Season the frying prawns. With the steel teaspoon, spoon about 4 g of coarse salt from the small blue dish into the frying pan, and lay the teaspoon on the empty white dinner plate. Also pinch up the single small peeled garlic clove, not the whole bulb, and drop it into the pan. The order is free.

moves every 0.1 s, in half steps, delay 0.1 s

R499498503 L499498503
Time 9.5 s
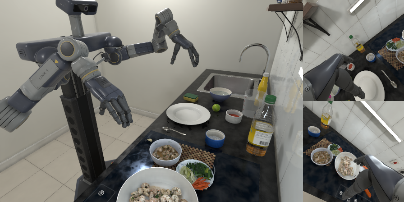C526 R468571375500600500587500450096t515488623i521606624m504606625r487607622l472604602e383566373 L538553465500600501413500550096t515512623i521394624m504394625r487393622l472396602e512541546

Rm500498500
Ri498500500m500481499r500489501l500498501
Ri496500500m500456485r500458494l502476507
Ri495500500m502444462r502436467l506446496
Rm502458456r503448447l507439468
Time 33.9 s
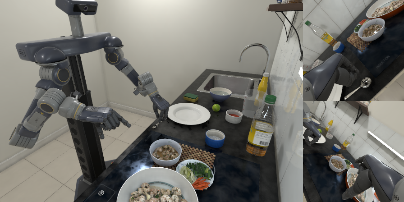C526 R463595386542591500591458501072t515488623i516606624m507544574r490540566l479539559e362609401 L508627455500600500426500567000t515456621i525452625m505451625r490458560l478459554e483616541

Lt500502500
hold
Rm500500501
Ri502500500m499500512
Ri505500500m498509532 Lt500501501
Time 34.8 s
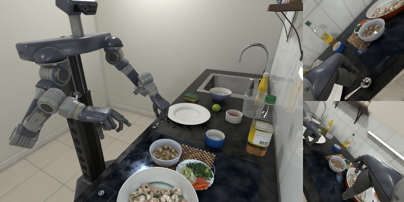C526 R463595386542591500591458501088t515488623i522606624m505576623r490540566l479539559e362609401 L508627455500600500426500567000t515457621i525451625m505450625r490458560l478459555e484615541

Rm501511499
hold
R500500504t500508501i500494501m501496500 L501498502500498500500i501498501
R506502520501504502500t500517501i500484501m500488500 L514492502495492503500t500511503i503487503m500490503r500501501l501501501
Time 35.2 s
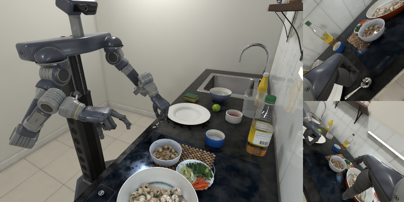C526 R463595386542591500591458501096t515488623i524606624m506605625r490540566l479539559e362609401 L508627455500600500426500567000t515458621i525451625m505450626r490458560l478459555e484615541

R515504537500506504500t500516501i500485501m500488500 L532482501489486506500t500532505i504463504m500470505r500500502l501501503
R524508551500508509500t500513500i500487500m500488500 L550474501486478507500t500551501i502450500m501452502r500499503l501501503
R528510558501510511500t500514500i500487500m500488500 L563470499482472509500t500543498i500460498m501455498r500499503l500501503
R529510560501512511500t500514500i500488500m500488500 L566468497479470511500t500527496i498476496r500500502l500500502
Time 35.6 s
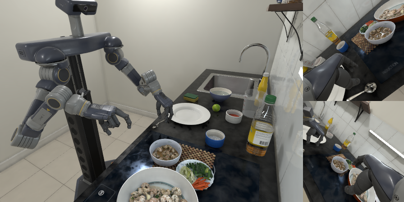C526 R466596393539592499592461497070t515505624i523590625m506592625r490540566l479539559e364609400 L515624455497600493419501559050t515486627i528419629m505422631r490458562l479461557e485614540

R527510560501512511500t500513500i500488500m500488500 L565470496478470509500i497489496m500488496l500500502
R526508559500510509500t500510500i500488500m500488500e545488474 L564476494478470509500m500496498r500501501e515486494
R526508559502510508500t500509500i500488500m500488500e552486473 L564480494477470507500r500501501
R527510560503510510500t500509500i500488500m500488500e564486476 L565486491478472505500i499496499
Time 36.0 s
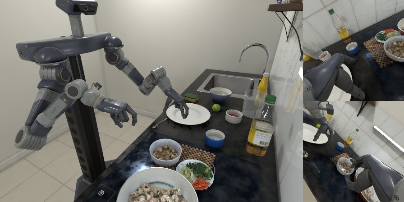C526 R472599405531595497594469489039t515520624i524574625m506576625r490540566l479539559e373608395 L529618452492597476408502539096t515513623i525398625m506394626r490459564l479461559e488612538

R529512560501512511500t500509500i500495500m500489500e573484480 L563494487478472505500t500499501r500501501
R528512558501512511500t500503500i500495500m500495500e578484485 L562500486475472504500
R528510558502510508500t500503500i500497500m500496500e580484490 L561504484474472502500
R528512558502510508500t500501499i500498499m500498499e581484496 L559510483474470502500
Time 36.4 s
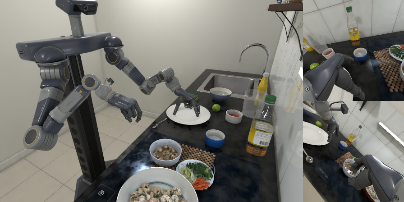C526 R478601418523597496595476480018t515530624i524564625m506563625r490540566l479539559e388605391 L544616449495591458402503518096t515513623i524394624m506393626r490460566l479461560e489611536

R528514558502510508500t501511497i499495498m500494498r500500498l500500499 L557514480473472500500
R528516558502510508500t500502500i500499500m500499500r499500500l500500501 L557520480473472500500
R529516555503510510500t501508498i500496500m500496499r500500499l500500499 L556522478475472499500
R529518555502510508500t501513495i499493498m499494497r500500497l500500497 L556522478474472498500
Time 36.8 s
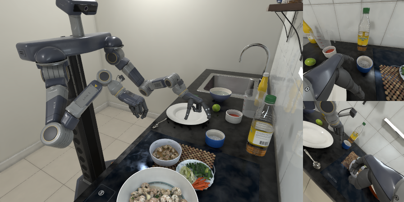C526 R484605430517598496595483472008t516536623i523559624m506559624r490540565l479539559e406602392 L558619443504581441400502496096t515512623i524394624m506393626r490460566l479461560e488612532

R530520554502510508500t500497501i500501501m500502501r500500501l500500501 L553520477474474498500
R529520552502510508500l500500501e562488529 L542516481479480499500
R529520552501510506500r500500502e558488529 L528510488486484498500
R529522552503510505500e551492534 L513504495
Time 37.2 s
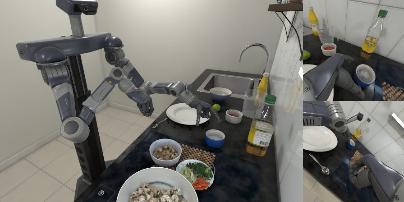C526 R491609442510599497593490465007t516537623i523559625m506559625r490540565l479539559e421600398 L570623438516569430403500478096t515512623i524394624m506393626r490460566l479461560e487611527

R530524550503508505500
R530524550503508505500
R530524550503510505500
R531524547502510504500 L497500499
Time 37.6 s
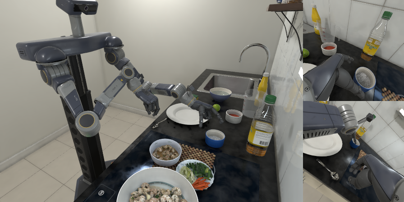C526 R498614453505600498591495458013t515533624i523560626m506561626r490540566l478539559e432598406 L572624437519567428403500474096t515512623i524394624m506393626r490460566l479461560e487611526

R530528545502508504500
R524532542502508504500
R517534534502508504500e518500527
R512536523501506502500e509502518
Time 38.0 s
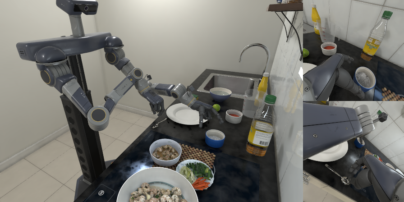C526 R505621463501600499588499452013t515533624i523560626m506561626r490540566l478539559e439598416 L572624437519567428403500474096t515512623i524394624m506393626r490460566l479461560e487611526

R507536514502504499500
R503536510502504499500
R501530506500504500500
R499518503
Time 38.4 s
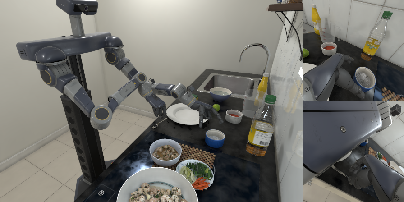C526 R507629467500600500586500448013t515533624i523560626m506561626r490540566l478539559e440600419 L572624437519567428403500474096t515512623i524394624m506393626r490460566l479461560e487611526

hold
R498500501
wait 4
L496496500
L495496498
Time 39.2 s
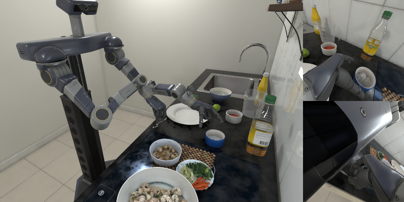C526 R508632467500600500585500448013t515533624i523560626m506561626r490540566l478539559e439601420 L572624437519567428403500474096t515512623i524394624m506393626r490460566l479461560e487611526

hold
L497498499
hold
hold
R497500499500488500500t500498500i500502500m500501500
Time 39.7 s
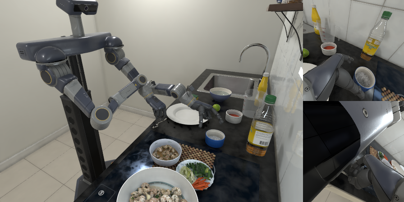C526 R508632467500600500585500448013t515533624i523560626m506561626r490540566l478539559e439601420 L572624437519567428403500474096t515512623i524394624m506393626r490460566l479461560e487611526

R497500499500476500500
R496504497500468500500
R496508497500466500500e480502470
R497520499502472499500e480504474
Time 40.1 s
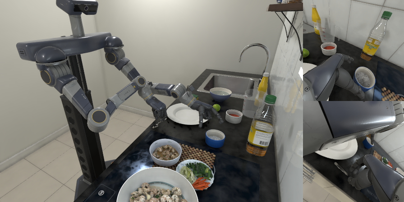C526 R507632467500600500593500464016t515531624i523562626m506562626r490540566l478539559e437601417 L572624437519567428403500474096t515512623i524394624m506393626r490460566l479461560e487611526

R499528498502480499500
R497528499500480500500
R497518499500474500500i500499500m500499500
R496510500500470500500t500505499i500496499m500497499
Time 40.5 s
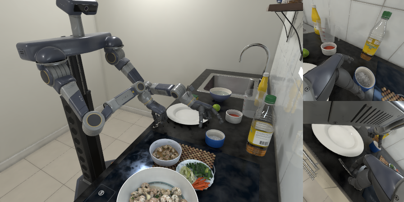C526 R507638467500600500598500482016t515531624i523562626m506562626r490540566l478539559e433603412 L572624437519567428403500474096t515512623i524394624m506393626r490460566l479461560e487611526

R495502498500466500500t500502500i500498500m500499500
R495498498499464498500t500505499i500497499m500498499
R495498498501464497500t500500501i500501500m500501500e486490473
R493498499502464499500
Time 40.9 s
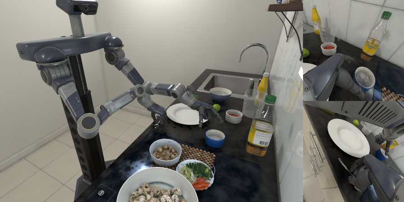C526 R507639466500600499600500508010t515534624i523559625m506560625r490540566l478539559e429603408 L572624437519567428403500474096t515512623i524394624m506393626r490460566l479461560e487611526

R492498497501464502500m500501500
R493498499500464500500
R493498499500464500500
R493500499500464500500
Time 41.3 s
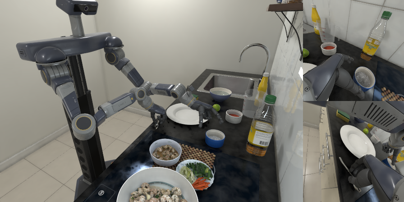C526 R506639466500600500594500535012t515533625i523561625m506561625r490540566l478539559e426600403 L572624437519567428403500474096t515512623i524394624m506393626r490460566l479461560e487611526

R493500499500464500500
R492498497500464500500e501480484
R492498497500464500500
R493500499500464500500
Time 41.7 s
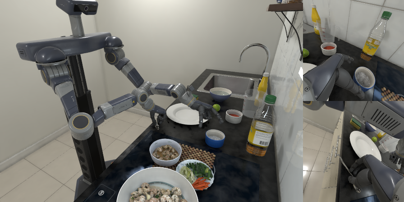C526 R504639466500600500581500559012t515533625i523561625m506561625r490540566l478539559e426597399 L572623437519567428403500474096t515512623i524394624m506393626r490460566l479461560e487611526

R494500501500466500500
R496498500500466500500
R495498498500464500500
R493498499500464500500
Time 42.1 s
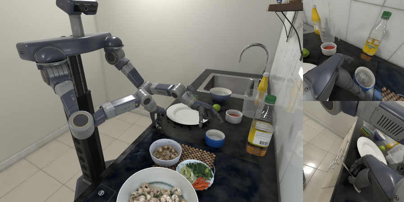C526 R504639465500600500563500578012t515533625i523561625m506561625r490540566l478539559e427595398 L572624437519567428403500474096t515512623i524394624m506393626r490460566l479461560e487611526

R493500499500466500500
R493500499500466500500
R495498498500468500500e519488506
R496498500500472500500
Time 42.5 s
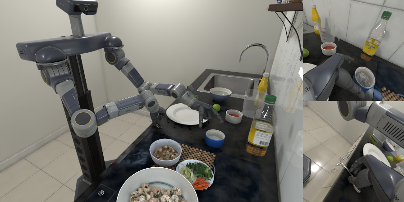C526 R503639465500600500540500591012t515533625i523561625m506561625r490540566l478539559e429594399 L572624437519567428403500474096t515512623i524394624m506393626r490460566l479461560e487611526

R496500500500480500500t500496499i500503500m500504500
R496498500500496500500t500493499i500507500m500507500
R497496499500510500500
R498490501500516500500t500496500
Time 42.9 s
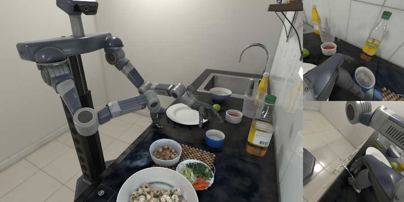C526 R502638465500600500532500595021t515529624i523565625m506565625r490540566l478539559e431592400 L572624437519567428403500474096t515512623i524394624m506393626r490460566l479461560e487611526

R496484502500516500500
R496478500500514500500
R496472497500512500500
R495462494500512500500e500480487
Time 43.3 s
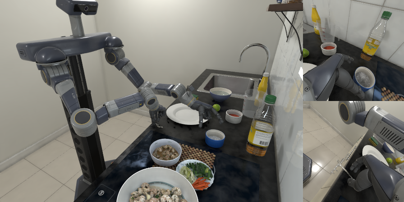C526 R502636465500600500541500591026t515526624i523568625m506568625r490540566l478539559e430592398 L572624437519567428403500474096t515512623i524394624m506393626r490460566l479461560e487611526

R494454492500510500500
R494458492500508500500
R493470495500506500500
R495484496500504500500
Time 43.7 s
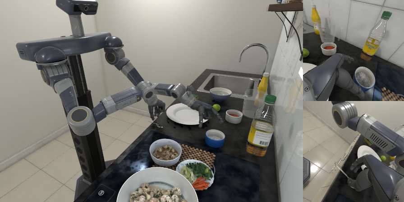C526 R501626463500600500548500588026t515526624i523568625m506568625r490540566l478539559e429588395 L572624437519567428403500474096t515512623i524394624m506393626r490460566l479461560e487611526

hold
R498498501
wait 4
R496502497498502501500
R493504495498506501500
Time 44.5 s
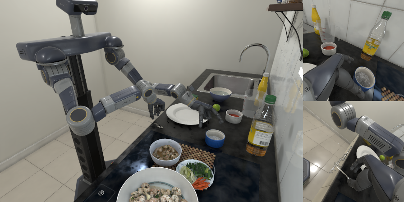C526 R501625463500600500549500587026t515526624i523568625m506568625r490540566l478539559e429588395 L572624437519567428403500474096t515512623i524394624m506393626r490460566l479461560e487611526

R489508492497508504500
R487512489497512504500
R484516486496516505500
R479518482497520506500e478520498
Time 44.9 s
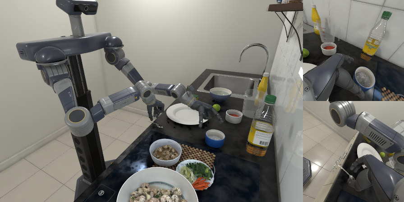C526 R499627461498600499555502584026t515526624i523568625m506568625r490540566l478539559e427588394 L572624437519567428403500474096t515512623i524394624m506393626r490460566l479461560e487611526

R478520480497524506500e474524498
R477520478497528506500e470522495
R475520477497532506500e469524496
R476518476497536504500
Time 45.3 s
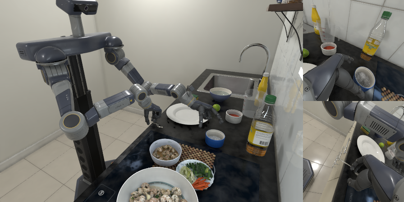C526 R496631457493600497567507574026t515526624i523568625m506568625r490540566l478539559e421593393 L572623437519567428403500474096t515512623i524394624m506393626r490460566l479461560e487611526

R489512479497538495500
R513498482499534480500
R541482488498526465500e479514499
R563462492498518452500e490506498
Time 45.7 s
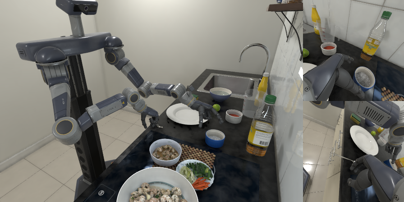C526 R493634452494600498584506554026t515526624i523568625m506568625r490540566l478539559e413598392 L572624437519567428403500474096t515512623i524394624m506393626r490460566l479461560e487611526

R572442499497510443500e494504501
R568426510497502438500e495506503
R556414521498496436500e495506503
R541404531497490434500e492506502
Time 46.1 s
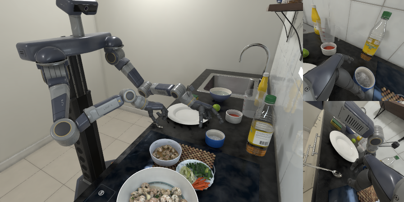C526 R510622451536593495585470544026t515526624i523568625m506568625r490540566l478539559e412599392 L572623437519567428403500474096t515512623i524394624m506393626r490460566l479461560e487611526

R524400533493482434500e488506499
R508402525479478434500e483504498
R496408513462478434500e478504493
R482416509450480434500e473502491
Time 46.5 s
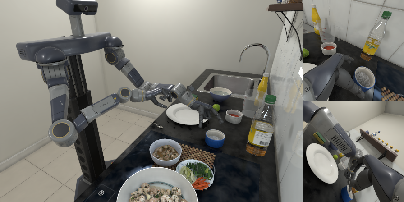C526 R518600457576565496556438556026t515526624i523568625m506568625r490540566l478539559e409600392 L572624437519567428403500474096t515512623i524394624m506393626r490460566l479461560e487611526

R469426514444480435500e470502491
R458436524441478438500e470500491
R451448532437476440500e471500492
R443464538435476444500
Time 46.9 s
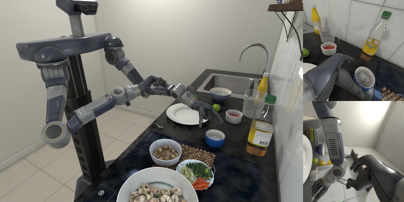C526 R513582460598519493516450585026t515526624i523568625m506568625r490540566l478539559e403600390 L572624437519567428403500474096t515512623i524394624m506393626r490460566l479461560e487611526

R439482543432478447500
R437498544431478450500e473500496
R437512539431476454500e473502496
R439528534430478460500e473502496
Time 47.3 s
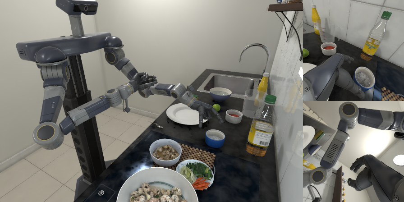C526 R500575470597479512488498599026t515526624i523568625m506568625r490540566l478539559e396600388 L572623437519567428403500474096t515512623i524394624m506393626r490460566l479461560e487611526

R442542528430480464500e476500497
R449552519432480468500e476498497
R454558510432482472500e477498499
R460562501433484476500e477500499
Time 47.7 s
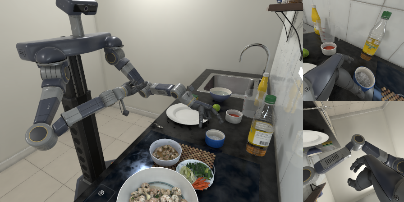C526 R489582476587467538480546586026t515526624i523568625m506568625r490540566l478539559e390600387 L572624437519567428403500474096t515512623i524394624m506393626r490460566l479461560e487611526

R466564491435486479500e479500499
R470564482439488482500e481498498
R475560474441492486500e481498498
R479556468444494488500e484498499
